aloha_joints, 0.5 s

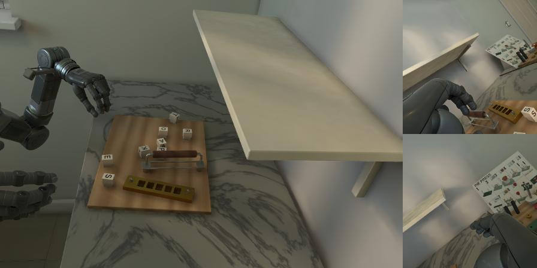R joints 121 61 -46 143 -102 90 -36, 370 -136 349, 52 78 -35, 83 -56 -1, 96, tips 15 -12 123, 21 106 124, 4 106 125, -13 107 122, -28 104 102. L joints 16 41 51 135 96 -85 -8, 369 317 160, 52 -39 -76, -62 44 -65, 32, tips 15 -23 124, 24 -70 125, 6 -70 125, -10 -40 66, -21 -39 59. Torso joints 176. Base. Camera 579 -510 691, 9 82 -57, 99 -2 13
[0.282, 0.713, 0.885, 2.362, 1.680, -1.475, -0.146, 0.33, 0.015, -0.023, 0.124, 0.024, -0.070, 0.125, 0.006, -0.070, 0.125, -0.010, -0.040, 0.066, -0.021, -0.039, 0.059, 2.106, 1.063, -0.797, 2.494, -1.772, 1.571, -0.626, 1.00, 0.015, -0.012, 0.123, 0.021, 0.106, 0.124, 0.004, 0.106, 0.125, -0.013, 0.107, 0.122, -0.028, 0.104, 0.102, 0.176, 0.000, 0.000, 0.000]

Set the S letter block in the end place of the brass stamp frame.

[0.321, 0.807, 0.622, 2.303, 1.691, -1.515, -0.419, 0.33, 0.015, -0.024, 0.124, 0.024, -0.070, 0.126, 0.006, -0.070, 0.125, -0.011, -0.041, 0.066, -0.021, -0.039, 0.060, 2.107, 1.063, -0.796, 2.493, -1.771, 1.572, -0.626, 1.00, 0.015, -0.012, 0.123, 0.021, 0.106, 0.124, 0.004, 0.106, 0.125, -0.013, 0.107, 0.122, -0.028, 0.104, 0.102, 0.176, 0.000, 0.000, 0.000]
